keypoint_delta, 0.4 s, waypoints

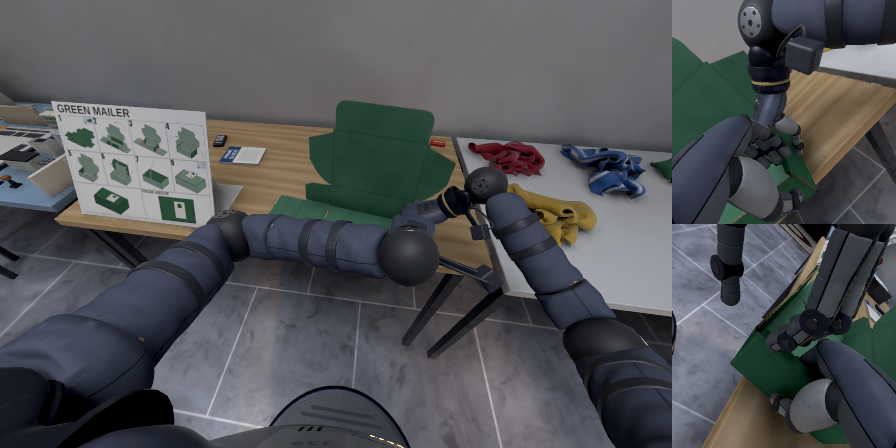R 184 498 374, -1 100 2, -99 -1 16, 2, tips 19 41 122, 19 59 125, 4 58 124, -12 56 120, -27 55 109. L 163 423 293, 9 98 18, -40 20 -89, 38, tips 15 -21 124, 21 -73 126, 4 -73 125, -13 -74 122, -28 -76 109. Base. Head 8 49. Camera 1301, 0 75 66, 100 0 0

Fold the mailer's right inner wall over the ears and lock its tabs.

R498517500499499497508500495t501528485i501478491m501492497r500499500l500500500 L502522502502499504498501497i500500500m500500500r499501499l500500500 B500500500 E499500
